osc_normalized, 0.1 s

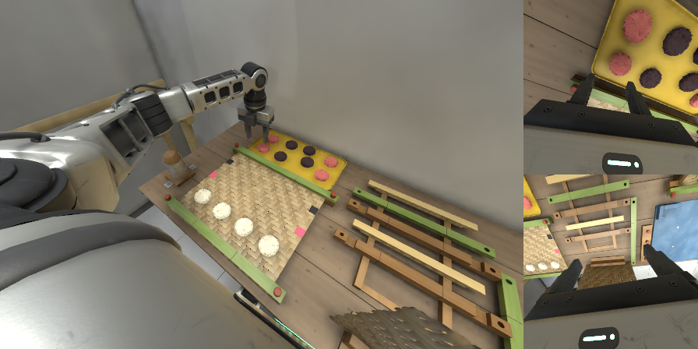R 383 -264 1097, 0 0 -100, 0 -100 0, 110. L 549 329 833, 6 1 -100, 10 -99 0, 56. Base. Head 31 49. Camera 107 41 1223, 57 34 -75, 52 -85 0

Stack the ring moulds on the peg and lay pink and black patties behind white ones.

[0.000, 0.000, 0.000, 0.000, 0.000, 0.000, -1.00, 0.038, -0.031, -0.014, -0.003, -0.017, 0.001, -0.01, 0.000, 0.000, 0.000, 0.000, 0.000]
